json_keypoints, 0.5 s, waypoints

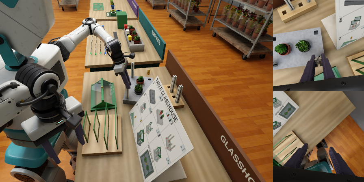R 301 -209 302, 0 0 -100, -57 -82 0, 72. L 393 320 139, 30 0 -96, 0 -100 0, 19. Base. Camera 522 -442 768, -8 75 -66, 99 13 3
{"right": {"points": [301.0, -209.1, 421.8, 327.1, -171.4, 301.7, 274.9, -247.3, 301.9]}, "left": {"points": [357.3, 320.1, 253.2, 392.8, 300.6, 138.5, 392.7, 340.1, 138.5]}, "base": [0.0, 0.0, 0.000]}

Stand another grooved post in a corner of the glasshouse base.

{"right": {"points": [300.9, -209.4, 421.8, 326.8, -171.2, 301.8, 275.2, -247.5, 301.8]}, "left": {"points": [357.6, 320.0, 248.3, 393.0, 292.6, 133.5, 392.5, 348.1, 133.5]}}
